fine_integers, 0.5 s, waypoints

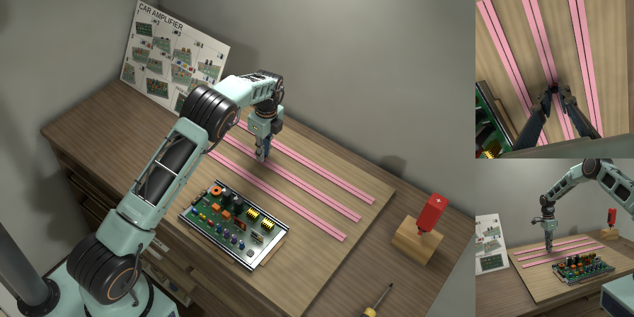R 651 74 57, 0 0 -100, 100 -1 0, 17. Base. Camera -132 -469 1170, 49 41 -77, 63 -77 0
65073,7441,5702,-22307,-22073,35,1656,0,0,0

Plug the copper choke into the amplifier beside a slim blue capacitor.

64997,7372,6599,-22308,-22077,25,751,6,0,0
